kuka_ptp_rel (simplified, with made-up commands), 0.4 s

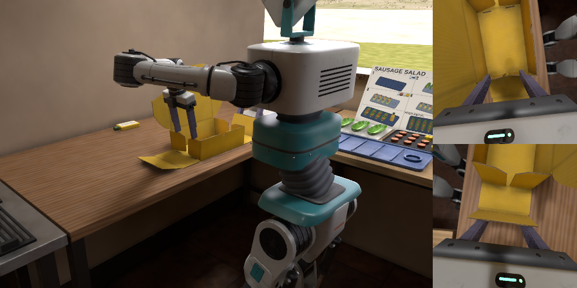R joints 84 59 -96 89 -73 69 -67, 484 -271 38, -1 37 -93, 100 3 0, 88. L joints 96 36 -101 100 -82 70 -26, 471 90 95, 4 -22 -97, -100 -3 -4, 82. Torso joints 385. Base. Camera -564 927 550, 67 -65 -36, -69 -72 0

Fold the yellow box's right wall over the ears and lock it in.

R: PTP_REL {A1 6.10, A2 -1.04, A3 -1.29, A4 3.36, A5 1.44, A6 2.30, A7 13.21}
R: GRIP(87.7)
L: PTP_REL {A1 0.10, A2 -0.05, A3 0.04, A4 0.01, A5 0.07, A6 0.10, A7 0.06}
L: GRIP(85.7)
SET_torso({t1 -0.8})
